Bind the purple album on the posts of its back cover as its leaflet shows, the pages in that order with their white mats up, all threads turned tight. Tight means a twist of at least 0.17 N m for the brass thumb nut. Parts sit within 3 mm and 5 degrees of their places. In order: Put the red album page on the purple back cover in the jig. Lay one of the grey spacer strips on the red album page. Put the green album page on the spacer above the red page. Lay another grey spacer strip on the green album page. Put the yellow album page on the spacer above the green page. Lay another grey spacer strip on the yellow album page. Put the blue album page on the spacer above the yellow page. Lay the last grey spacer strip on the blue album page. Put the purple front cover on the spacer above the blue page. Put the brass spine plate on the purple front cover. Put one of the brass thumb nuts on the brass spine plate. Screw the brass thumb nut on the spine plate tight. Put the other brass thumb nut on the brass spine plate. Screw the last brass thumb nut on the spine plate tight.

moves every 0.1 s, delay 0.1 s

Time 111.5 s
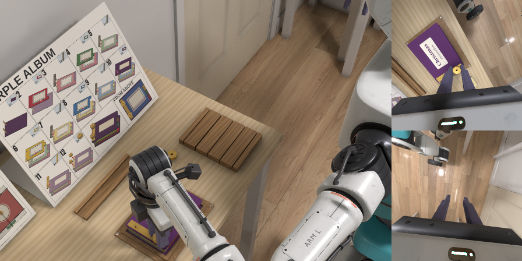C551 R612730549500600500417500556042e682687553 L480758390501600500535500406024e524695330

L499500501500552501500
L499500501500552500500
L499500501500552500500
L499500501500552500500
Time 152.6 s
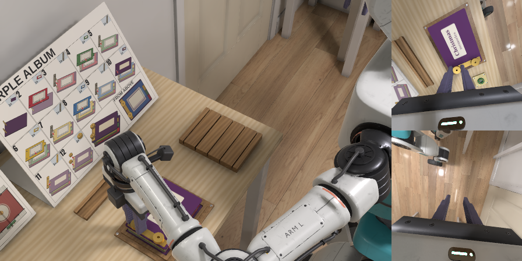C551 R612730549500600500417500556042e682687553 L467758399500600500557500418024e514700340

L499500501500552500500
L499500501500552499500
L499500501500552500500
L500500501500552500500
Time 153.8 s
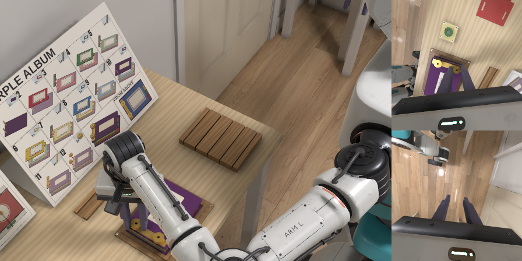C551 R612730549500600500417500556042e682687553 L467758398500600499402500521024e513700341

L500500501500552500500
L500500501500553500500
L500500501500553499500
L500500501500552499500
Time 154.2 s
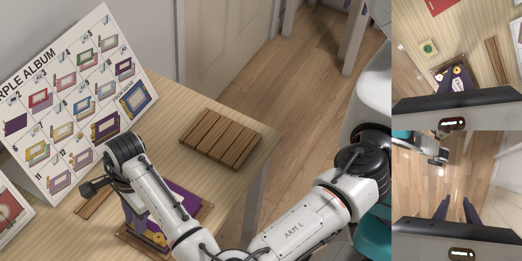C551 R612730549500600500417500556042e682687553 L467758398500600499446500584024e514700341

L501500501500552500500
L501500501500552500500
L501500501500552499500
L500500501500549499500
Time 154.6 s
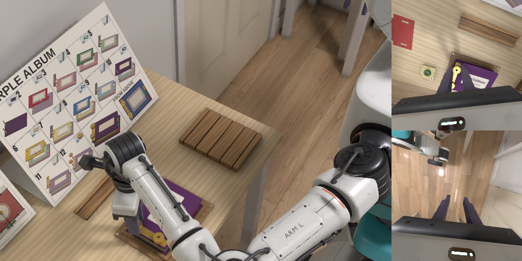C551 R612730549500600500417500556042e682687553 L467759399500600500532501595024e514701341

L500500501500530500500
L500500500500510500500
hold
hold
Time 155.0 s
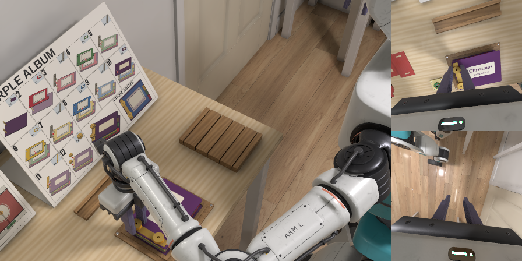C551 R612730549500600500417500556042e682687553 L467759399500600499564500577024e513701341

L500500500500498500510
L500500500500495500509
L500500500500488500500e500496499
L500500500500478500500
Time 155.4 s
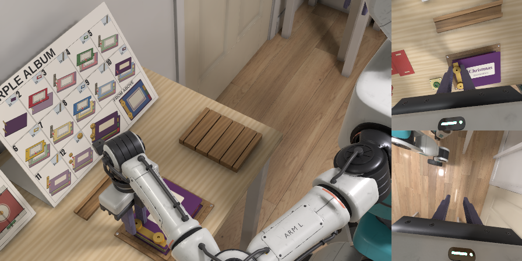C551 R612730549500600500417500556042e682687553 L467759399500600499557501582034e513700341

L500500500500465500500
L501500500500454500500
L500500500500449500500
L500500500500448500500
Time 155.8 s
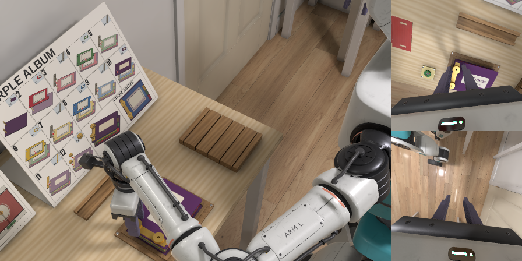C551 R612730549500600500417500556042e682687553 L467758399500600500496500600033e513700341

L500500500500448500500
L500500500500448500500
L500500500500448500500
L500500500500448500500
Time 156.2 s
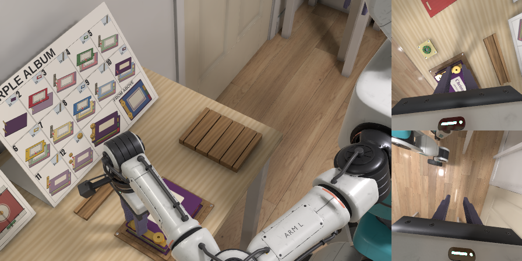C551 R612730549500600500417500556042e682687553 L467758399500600500426500567033e514701341

L500500500499448500500
L500500500499448500500
L500500500500448500500e500496499
L500500500500448501500
